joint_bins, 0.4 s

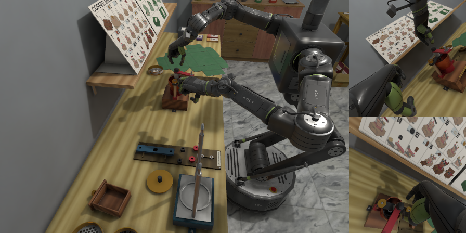R joints 104 10 -96 78 70 -84 83, 579 0 254, -4 2 -100, 97 -24 -4, 19, tips 14 23 124, 15 70 125, 7 43 74, -10 41 66, -22 39 59. L joints 72 75 -79 123 42 -29 46, 508 218 217, 44 -23 -87, -77 40 -50, 33, tips 15 -14 108, 16 -79 110, 6 -44 74, -10 -40 66, -22 -39 60. Torso joints 357. Base. Camera 442 980 760, 11 -74 -66, -99 -15 0

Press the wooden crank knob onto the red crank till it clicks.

128 128 128 128 128 128 128 217 128 102 128 133 154 128 127 162 167 128 128 128 128 128 128 128 128 128 128 128 128 128 86 128 128 128 128 128 128 128 128 128 128 128 128 128 128 128 128 128 128 128
